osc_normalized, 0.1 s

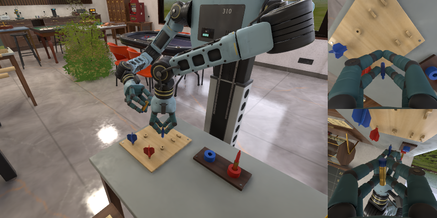R 488 -61 145, 25 90 -36, -94 14 -30, 8, tips 19 -11 131, 19 13 130, -19 13 130, -19 -11 131. L 485 38 96, 2 -5 -100, -71 70 -5, 0, tips 19 7 130, 19 -6 131, -19 -10 131, -19 13 131. Base. Camera 828 403 487, -59 -61 -53, -71 70 -2

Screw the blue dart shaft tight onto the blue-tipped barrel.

[0.000, 0.000, 0.000, 0.000, 0.000, 0.000, 1.00, 0.000, 0.000, 0.000, 0.000, 0.000, 0.000, 0.000, 0.000, 0.000, 0.000, 0.000, 0.000, 0.003, -0.018, 0.109, -0.066, -0.007, 0.265, 1.00, 0.000, 0.000, 0.000, 0.000, 0.000, 0.000, 0.000, 0.000, 0.000, 0.000, 0.000, 0.000, 0.000, 0.000, 0.000]
